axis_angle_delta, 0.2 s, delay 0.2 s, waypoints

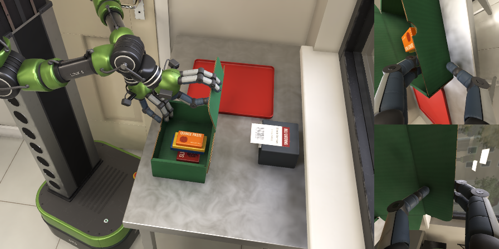R 584 -17 275, 93 34 -15, 14 7 99, 32, tips 0 -23 145, 12 27 147, -12 26 147. L 403 14 58, 70 -9 -71, -70 9 -71, 39, tips 0 28 145, 12 -28 146, -12 -27 147. Base. Camera 860 -677 985, -31 57 -76, 89 46 -1

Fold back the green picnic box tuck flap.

right position: -0.2 -0.1 -1.4; rotation: 0.29 -0.96 0.02 21.1; gripper: 1.2; thumb: 0.0 1.1 -0.3; index: 0.0 -1.0 -0.2; middle: 0.0 -1.0 -0.2
left position: 0.0 0.0 0.0; rotation: 0.06 1.00 0.08 0.1; gripper: 4.0; thumb: 0.0 0.1 0.0; index: 0.0 0.0 0.0; middle: 0.0 0.0 0.0
base: 0.0 0.0 0.0
